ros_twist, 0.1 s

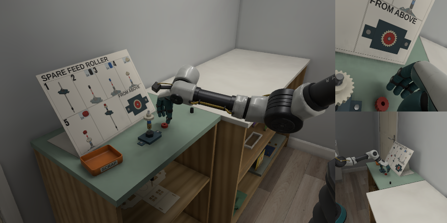R 538 -563 53, 8 2 -100, 60 -80 3, 42, tips 15 18 125, 21 75 125, 4 75 125, -13 76 122, -27 77 110. Base. Camera 376 288 524, 15 -88 -46, -99 -17 -1

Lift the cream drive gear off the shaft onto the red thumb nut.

twist: {linear: {x: -0.004, y: 0.005, z: 0.015}, angular: {x: 0.05, y: -0.10, z: -0.06}}
gripper: {position: 0.042}
thumb: {thumb_x: 0.000, thumb_y: 0.000, thumb_z: 0.000}
index: {index_x: 0.000, index_y: 0.000, index_z: 0.000}
middle: {middle_x: 0.000, middle_y: 0.000, middle_z: 0.000}
ring: {ring_x: 0.000, ring_y: 0.000, ring_z: 0.000}
little: {little_x: 0.000, little_y: 0.000, little_z: 0.000}
cmd_vel: {linear: {x: 0.000, y: 0.000}, angular: {z: 0.00}}
